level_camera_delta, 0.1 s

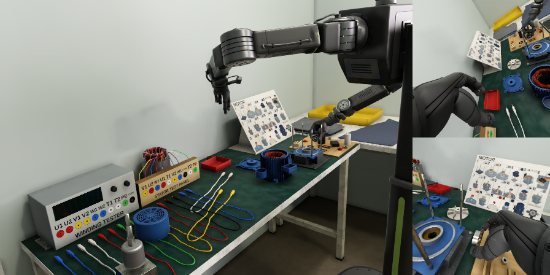R 508 538 1609, -40 86 -33, -71 -5 71, 17, tips 13 19 104, 13 61 105, 5 37 55, -8 34 50, -18 33 45. L 58 304 1353, 0 100 0, -15 0 -99, 45, tips 13 -11 104, 20 -68 105, 5 -68 105, -8 -34 55, -18 -33 50. Base. Camera 627, -2 29 96, 100 8 0

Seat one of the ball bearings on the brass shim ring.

R508475506518486491485t501515496i501485497m500500499r500500500l500500500 L500500500500500500501t500500500i500500500m500499500l500500500 B500500500
